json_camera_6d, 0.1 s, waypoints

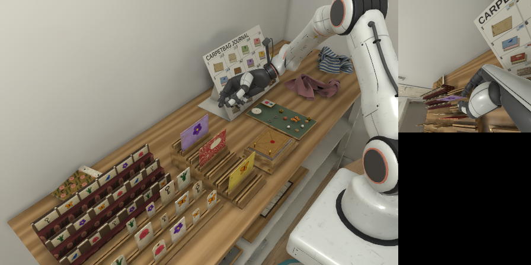R 96 -106 1106, -55 71 -44, -63 -1 77, 3, tips 21 49 176, 22 84 178, 9 62 106, -14 58 94, -30 55 85. Base. Camera 1634, -3 -76 -65
{"arm": {"position": [0.096, -0.106, 1.106], "rotation": [-0.549, -0.699, -0.458, -0.633, -0.009, 0.774], "gripper": 0.003, "thumb": [0.021, 0.049, 0.176], "index": [0.022, 0.084, 0.178], "middle": [0.009, 0.062, 0.106], "ring": [-0.014, 0.058, 0.094], "little": [-0.030, 0.055, 0.085]}, "base": [0.000, 0.000, 0.000]}

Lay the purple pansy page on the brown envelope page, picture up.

{"arm": {"position": [0.055, -0.100, 1.085], "rotation": [-0.391, -0.717, -0.577, -0.657, -0.222, 0.721], "gripper": 0.003, "thumb": [0.021, 0.048, 0.176], "index": [0.022, 0.084, 0.178], "middle": [0.009, 0.062, 0.104], "ring": [-0.014, 0.058, 0.094], "little": [-0.030, 0.056, 0.084]}, "base": [0.000, -0.001, 0.000]}
